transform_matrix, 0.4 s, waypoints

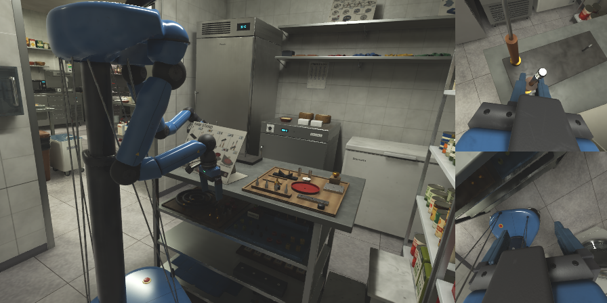R 269 -215 918, 15 0 -99, 8 -100 1, 94. L 648 476 1005, 68 -8 -73, -12 -99 0, 23. Base. Camera -272 -1091 1383, 55 79 -26, 83 -56 5
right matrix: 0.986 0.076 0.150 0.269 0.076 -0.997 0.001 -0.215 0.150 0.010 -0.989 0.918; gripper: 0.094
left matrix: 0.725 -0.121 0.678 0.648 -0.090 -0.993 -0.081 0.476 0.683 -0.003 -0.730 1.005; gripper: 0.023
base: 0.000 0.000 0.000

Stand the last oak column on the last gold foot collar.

left matrix: 0.724 -0.121 0.679 0.648 -0.091 -0.993 -0.080 0.476 0.684 -0.004 -0.730 0.997; gripper: 0.038
